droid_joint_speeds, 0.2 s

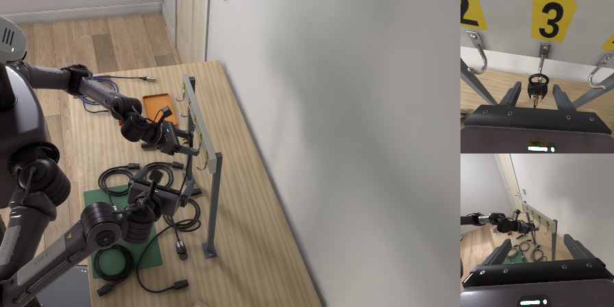R joints 105 132 -66 130 -53 53 -95, 334 -362 628, 66 65 -38, 69 -73 -4, 110. L joints 56 16 -70 106 -31 -75 -83, 549 -108 397, 82 -24 -52, -25 -97 6, 66. Torso joints 892. Camera -8 -1067 1606, 40 54 -74, 85 -52 8

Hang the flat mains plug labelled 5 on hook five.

[0.00, 0.00, 0.00, 0.00, 0.00, 0.00, 0.00, 0.00, -0.04, 0.00, 0.05, 0.01, -0.05, 0.01, -0.02, 0.40, 0.000]
